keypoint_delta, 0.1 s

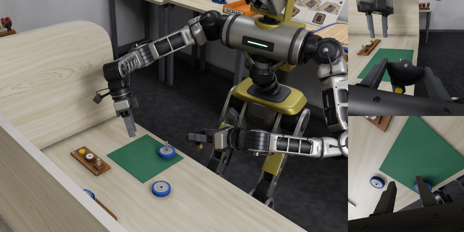R -129 720 1043, 26 93 -25, -2 27 96, 38. L 93 706 1009, -78 28 55, 62 27 74, 68. Camera 835, 1 53 85, 100 -2 0

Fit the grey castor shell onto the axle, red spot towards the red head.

R472507497470512512463506513 L481486510504528481516541501
